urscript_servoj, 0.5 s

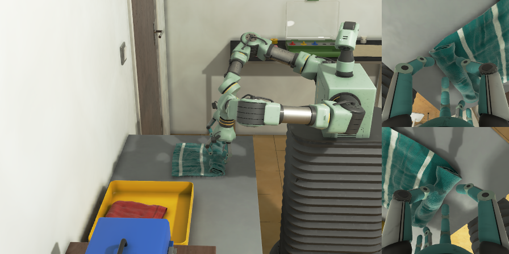R joints 109 23 -120 107 -109 73 57, 505 -99 868, 16 1 -99, -99 -5 -16, 49, tips 0 -33 146, 28 17 146, -29 16 146. L joints 103 22 -112 105 -116 84 62, 500 75 869, 15 1 -99, 99 5 15, 50, tips 0 33 147, 29 -17 146, -28 -17 146. Torso joints 299. Base. Camera 446 1838 1891, 9 -89 -45, -100 -8 -2
servoj([1.8963, 0.4097, -2.0990, 1.8611, -1.9082, 1.2716, 0.9997]) # right
rq_move(166) # right
set_thumb([0.000, -0.033, 0.146]) # right
set_index([0.028, 0.017, 0.146]) # right
set_middle([-0.029, 0.016, 0.146]) # right
servoj([1.7982, 0.3801, -1.9468, 1.8369, -2.0209, 1.4583, 1.0810]) # left
rq_move(166) # left
set_thumb([0.000, 0.033, 0.147]) # left
set_index([0.029, -0.017, 0.146]) # left
set_middle([-0.028, -0.017, 0.146]) # left
set_torso([0.299])
set_base([0.000, 0.000, 0.0000])

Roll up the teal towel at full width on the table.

servoj([1.9008, 0.4227, -2.1227, 1.9967, -2.1175, 1.2389, 1.2205]) # right
rq_move(167) # right
set_thumb([0.000, -0.032, 0.146]) # right
set_index([0.028, 0.016, 0.146]) # right
servoj([1.8026, 0.3791, -1.9772, 1.9683, -2.2045, 1.4433, 1.2753]) # left
rq_move(165) # left
